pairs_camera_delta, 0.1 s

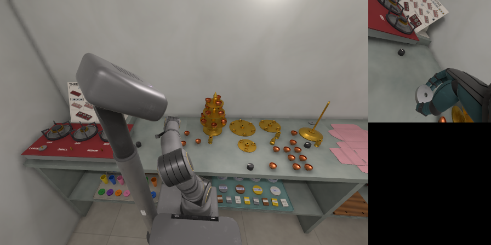R -90 95 938, 4 79 61, -31 -57 76, 39, tips 12 11 104, 18 63 106, 4 63 105. Base. Camera 1678, -4 -79 -61

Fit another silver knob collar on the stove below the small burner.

position x=+0 y=+0 z=+0 grip=-15 thumb thumb_x=+1 thumb_y=+13 thumb_z=-2 index index_x=-1 index_y=-8 index_z=-1 middle middle_x=+0 middle_y=-5 middle_z=-1 | base forward=+0 left=+66 turn_left=-0.1
